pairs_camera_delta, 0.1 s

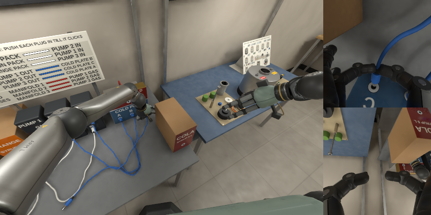R 329 -29 573, -45 14 88, -74 50 -45, 25, tips 0 -23 129, 23 101 131, 0 20 130, -23 98 133. L -102 61 884, 8 43 90, -85 50 -16, 2, tips 0 11 128, 23 -77 145, 0 -9 132, -23 -77 146. Base. Camera 740, 0 -67 -75

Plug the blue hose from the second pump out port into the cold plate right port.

R: rotation rx=+0.0 ry=+0.0 rz=+0.0 grip=-1 thumb thumb_x=+0 thumb_y=+0 thumb_z=+0 index index_x=+0 index_y=+2 index_z=-2 middle middle_x=+0 middle_y=+0 middle_z=+0 ring ring_x=+0 ring_y=+4 ring_z=-4 | L: position x=-3 y=-6 z=+4 rotation rx=+0.0 ry=-0.5 rz=-0.5 grip=-2 thumb thumb_x=+0 thumb_y=-10 thumb_z=-5 index index_x=+0 index_y=+0 index_z=+0 middle middle_x=+0 middle_y=+17 middle_z=-11 ring ring_x=+0 ring_y=+0 ring_z=+0 | base forward=+0 left=+0 turn_left=+0.0
